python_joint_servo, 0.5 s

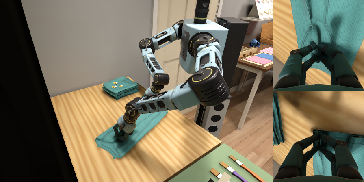R joints 68 -8 -112 96 -128 96 147, 311 56 28, 34 -24 -91, -75 51 -42, 1, tips 18 -6 132, 19 10 132, -19 9 132, -19 -7 132. L joints 76 82 -112 111 73 -33 1, 433 331 32, 34 -24 -91, -75 51 -42, 0, tips 19 5 132, 19 -11 132, -19 -8 132, -19 8 132. Torso joints 720. Base. Camera 323 979 651, 5 -87 -50, -100 -5 0
right.servo_j([1.189, -0.134, -1.954, 1.677, -2.233, 1.670, 2.559])
right.gripper.move(0.001)
right.move_thumb(0.018, -0.006, 0.132)
right.move_index(0.019, 0.010, 0.132)
right.move_middle(-0.019, 0.009, 0.132)
right.move_ring(-0.019, -0.007, 0.132)
left.servo_j([1.323, 1.423, -1.951, 1.937, 1.275, -0.576, 0.012])
left.gripper.move(0.000)
left.move_thumb(0.019, 0.005, 0.132)
left.move_index(0.019, -0.011, 0.132)
left.move_middle(-0.019, -0.008, 0.132)
left.move_ring(-0.019, 0.008, 0.132)
torso.move(0.720)
base.move(0.000, 0.000, 0.000)

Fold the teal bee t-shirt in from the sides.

right.servo_j([1.187, -0.140, -1.953, 1.675, -2.233, 1.673, 2.562])
right.gripper.move(0.000)
right.move_thumb(0.018, -0.012, 0.128)
right.move_index(0.019, 0.009, 0.126)
right.move_middle(-0.019, 0.008, 0.127)
right.move_ring(-0.019, -0.007, 0.126)
left.servo_j([1.321, 1.427, -1.951, 1.939, 1.276, -0.574, 0.008])
left.move_thumb(0.019, 0.012, 0.129)
left.move_index(0.019, -0.009, 0.126)
left.move_middle(-0.019, -0.008, 0.126)
left.move_ring(-0.019, 0.008, 0.126)
